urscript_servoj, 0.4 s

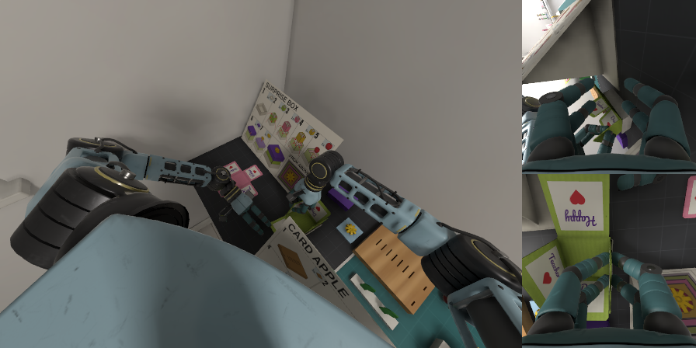R joints 60 9 -85 81 73 -83 9, 388 51 75, -19 10 -98, 47 88 0, 0, tips 19 -4 130, 19 8 130, -19 7 131, -19 -4 131. L joints 18 68 -68 108 -47 44 52, 266 125 60, -15 -88 -46, 32 39 -86, 39, tips 19 28 131, 19 -27 131, -19 -27 131, -19 28 131. Torso joints 780. Base. Camera 113 38 664, 46 28 -84, 52 -86 0
servoj([1.0447, 0.1603, -1.4843, 1.4121, 1.2711, -1.4490, 0.1499]) # right
rq_move(255) # right
set_thumb([0.019, -0.004, 0.130]) # right
set_index([0.019, 0.008, 0.130]) # right
set_middle([-0.019, 0.007, 0.131]) # right
set_ring([-0.019, -0.004, 0.131]) # right
servoj([0.3151, 1.1887, -1.1920, 1.8771, -0.8241, 0.7762, 0.9159]) # left
rq_move(166) # left
set_thumb([0.019, 0.028, 0.131]) # left
set_index([0.019, -0.027, 0.131]) # left
set_middle([-0.019, -0.027, 0.131]) # left
set_ring([-0.019, 0.028, 0.131]) # left
set_torso([0.780])
set_base([0.000, 0.000, 0.0000])

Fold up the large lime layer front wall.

set_thumb([0.019, 0.021, 0.115]) # right
set_index([0.019, -0.030, 0.100]) # right
set_middle([-0.019, -0.030, 0.100]) # right
set_ring([-0.019, 0.033, 0.098]) # right
servoj([0.3350, 1.1436, -1.2252, 1.9113, -0.8955, 0.7157, 0.9946]) # left
set_thumb([0.019, 0.027, 0.131]) # left
set_index([0.019, -0.027, 0.132]) # left
set_middle([-0.019, -0.028, 0.131]) # left
